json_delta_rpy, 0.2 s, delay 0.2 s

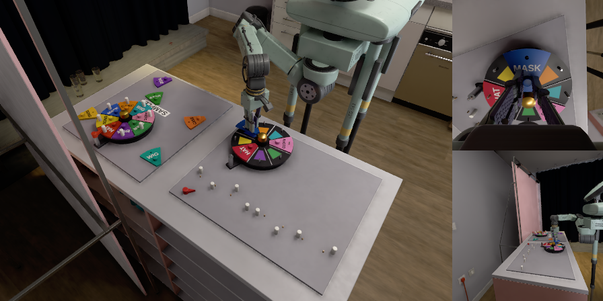R 497 -106 96, 0 0 -100, -95 31 0, 15. Base. Camera 1235 345 855, -54 -43 -72, -61 79 -1

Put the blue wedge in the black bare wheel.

{"arm": {"position": {"x": 0.3, "y": -0.2, "z": -9.4}, "grip": 0.00}}
